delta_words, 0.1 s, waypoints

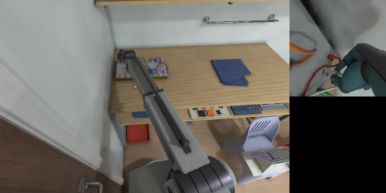R -156 708 906, 26 72 65, -93 1 36, 0, tips 16 42 121, 15 65 122, 7 33 74, -8 29 68, -17 31 61. Base. Head -5 53. Camera 1606, 0 80 60, 100 0 0

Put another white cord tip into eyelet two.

R down 1 away 1 tipnear 1 cw 1t500506498i500494499m500500502r500500499l501500500 B500500500 E497500
